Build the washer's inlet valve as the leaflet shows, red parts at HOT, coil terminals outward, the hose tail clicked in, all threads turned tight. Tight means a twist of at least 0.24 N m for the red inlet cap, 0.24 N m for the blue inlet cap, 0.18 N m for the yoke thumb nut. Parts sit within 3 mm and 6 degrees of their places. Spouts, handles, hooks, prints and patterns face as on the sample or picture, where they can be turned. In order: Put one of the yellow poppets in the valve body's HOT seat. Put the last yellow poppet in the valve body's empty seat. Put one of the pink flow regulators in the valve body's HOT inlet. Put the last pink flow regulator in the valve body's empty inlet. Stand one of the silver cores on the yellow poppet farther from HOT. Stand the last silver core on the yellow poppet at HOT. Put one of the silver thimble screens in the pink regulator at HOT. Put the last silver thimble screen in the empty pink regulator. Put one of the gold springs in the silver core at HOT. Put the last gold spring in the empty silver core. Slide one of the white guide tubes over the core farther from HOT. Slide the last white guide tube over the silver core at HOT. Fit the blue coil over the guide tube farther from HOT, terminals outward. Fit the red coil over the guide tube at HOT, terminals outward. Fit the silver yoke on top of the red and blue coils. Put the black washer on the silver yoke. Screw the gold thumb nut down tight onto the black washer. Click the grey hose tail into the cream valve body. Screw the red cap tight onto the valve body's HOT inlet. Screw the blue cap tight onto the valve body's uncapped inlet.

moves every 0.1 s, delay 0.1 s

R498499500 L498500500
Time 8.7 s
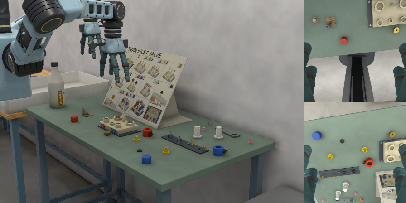C516 R466576609500600500449500586112t519434631i519566631m481566631r481434631e424517544 L435569689500600500550500414112t519566631i519434631m481434631r481566631e377528737

R499499499
R501499496501500500500
R505500491504499500500
R510501485506498500500 L499499500
R514504480509496500500 L499499500
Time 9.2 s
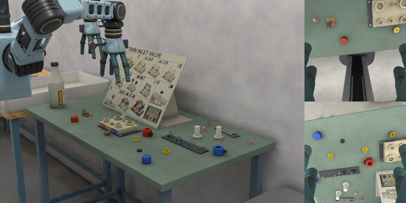C516 R466576607500600501449499586112t519434631i519566631m481566631r481434631e423519543 L435569689500600500550500414112t519566631i519434631m481434631r481566631e377528737

R516508477512493500500
R517515478514489500500
R517522483515484501500e505551478
R516529493515479501500e513560483
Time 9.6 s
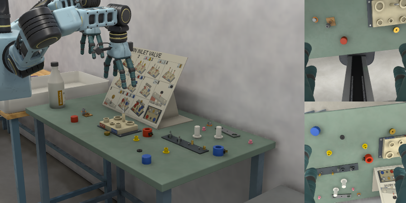C516 R472578601499599514444488582112t519434631i519566631m481566631r481434631e422529535 L435569689500600500550500414112t519566631i519434631m481434631r481566631e377528737

R514536506514473500500e523565492
R511539522513466499500e532563503
R508539538510460497500
R505535551507455494500e547549529 Le501500499
